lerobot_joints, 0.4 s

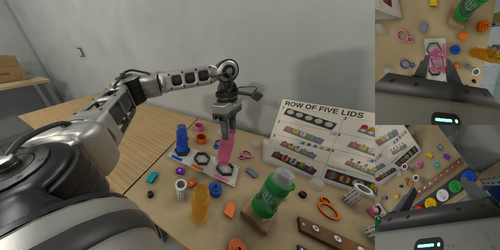R joints 127 73 -103 112 -94 87 47, 461 -359 1108, 49 -9 -87, -17 -99 0, 110. L joints 95 52 -84 96 -75 89 -44, 463 206 1006, 0 -26 -97, -100 0 0, 39. Torso joints 385. Base. Head 44 33. Camera 104 62 1278, 60 58 -55, 70 -71 0
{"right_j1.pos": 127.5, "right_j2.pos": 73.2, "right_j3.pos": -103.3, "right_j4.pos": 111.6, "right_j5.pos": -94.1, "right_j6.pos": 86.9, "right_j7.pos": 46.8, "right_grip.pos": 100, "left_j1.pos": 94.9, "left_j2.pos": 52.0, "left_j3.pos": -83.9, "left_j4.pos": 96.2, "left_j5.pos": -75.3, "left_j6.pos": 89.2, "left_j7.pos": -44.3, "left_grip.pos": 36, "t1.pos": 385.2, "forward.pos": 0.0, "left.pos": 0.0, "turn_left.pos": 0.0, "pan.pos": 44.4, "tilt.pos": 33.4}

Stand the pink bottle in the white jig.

{"right_j1.pos": 127.5, "right_j2.pos": 73.2, "right_j3.pos": -103.3, "right_j4.pos": 111.6, "right_j5.pos": -94.0, "right_j6.pos": 86.9, "right_j7.pos": 46.7, "right_grip.pos": 100, "left_j1.pos": 94.7, "left_j2.pos": 50.2, "left_j3.pos": -86.7, "left_j4.pos": 96.1, "left_j5.pos": -76.9, "left_j6.pos": 84.5, "left_j7.pos": -38.2, "left_grip.pos": 27, "t1.pos": 384.9, "forward.pos": 0.0, "left.pos": 0.0, "turn_left.pos": 0.0, "pan.pos": 44.4, "tilt.pos": 33.4}
